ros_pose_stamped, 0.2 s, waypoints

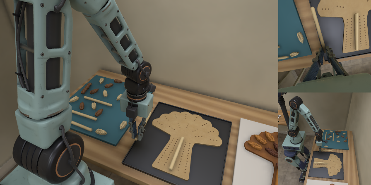R 330 -58 78, 1 1 -100, 5 -100 -1, 12. Base. Camera -148 -301 674, 72 35 -60, 43 -90 -1
pose: {position: {x: 0.3301, y: -0.0576, z: 0.0781}, orientation: {x: -1.000, y: -0.027, z: -0.007, w: 0.007}}
gripper: {position: 0.0120}
base: {forward: 0.0000, left: 0.0000, turn_left: 0.000}

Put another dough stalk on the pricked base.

pose: {position: {x: 0.3145, y: -0.1103, z: 0.0736}, orientation: {x: -1.000, y: 0.005, z: -0.005, w: 0.002}}
gripper: {position: 0.0116}
